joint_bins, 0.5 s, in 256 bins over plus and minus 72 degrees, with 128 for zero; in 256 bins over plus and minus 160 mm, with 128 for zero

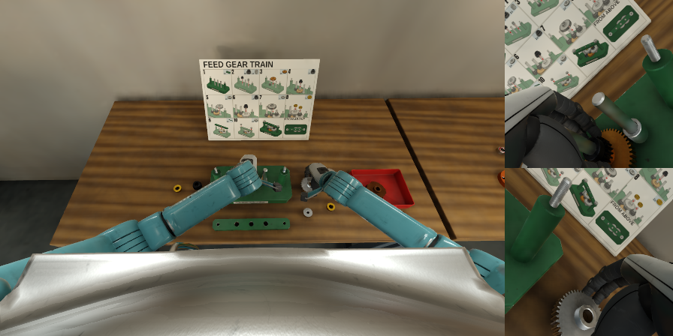R joints 8 34 -43 100 1 -56 53, 396 -211 37, 0 0 -100, 100 -1 0, 58, tips 15 10 124, 24 83 125, 6 83 125. L joints 22 5 -58 86 -12 -73 61, 412 1 68, 0 0 -100, -100 0 0, 27, tips 15 -24 124, 24 -66 125, 6 -65 126. Torso joints 516. Base. Camera 86 -1 696, 50 -1 -87, -1 -100 0

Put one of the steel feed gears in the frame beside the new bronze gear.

137 136 132 161 143 94 125 114 128 128 128 128 128 128 128 128 128 132 129 132 151 134 105 119 140 128 137 128 128 117 128 128 117 127 129 128 128 128
